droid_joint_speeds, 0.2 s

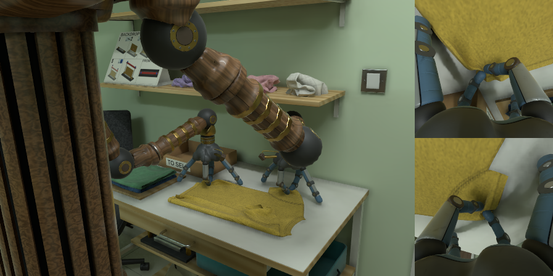R joints 28 48 -69 68 44 -90 43, 771 -178 14, 0 0 -100, 98 -20 0, 4, tips 0 -14 173, 132 0 167, 0 10 170, -133 0 169. L joints -3 19 -9 89 3 -108 37, 668 144 13, 0 0 -100, -91 -42 0, 0, tips 0 13 171, 133 0 168, 0 -7 168, -132 0 168. Torso joints 402. Base. Camera -436 -726 617, 75 59 -28, 61 -79 -4

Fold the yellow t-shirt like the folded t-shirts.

[-0.01, -0.01, 0.00, -0.02, -0.01, 0.02, -0.01, 0.97, 0.000, -0.011, 0.010, -0.020, 0.000, 0.014, 0.000, 0.019, 0.015, 0.007, 0.000, 0.004, -0.01, 0.00, 0.00, -0.02, 0.00, 0.02, 0.01, 0.99, 0.000, 0.021, 0.019, -0.023, 0.000, 0.014, 0.000, -0.025, 0.022, 0.024, 0.000, 0.016, 0.000, 0.000, 0.000, 0.00]
